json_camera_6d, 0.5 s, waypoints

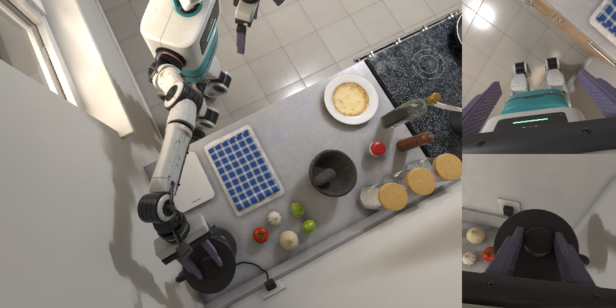R -60 303 708, 38 73 57, -86 51 -9, 51. L 54 -408 885, 0 18 98, -31 93 -17, 128. Camera 1138, 0 -18 -98
{"right": {"position": [-0.060, 0.303, 0.708], "rotation": [0.353, 0.455, -0.818, -0.857, 0.509, -0.087], "gripper": 0.051}, "left": {"position": [0.054, -0.408, 0.885], "rotation": [0.949, 0.308, -0.061, -0.314, 0.934, -0.171], "gripper": 0.128}}

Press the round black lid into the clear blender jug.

{"right": {"position": [-0.060, 0.305, 0.709], "rotation": [0.359, 0.467, -0.808, -0.857, 0.509, -0.086], "gripper": 0.041}, "left": {"position": [0.055, -0.406, 0.885], "rotation": [0.949, 0.309, -0.060, -0.314, 0.934, -0.170], "gripper": 0.128}}
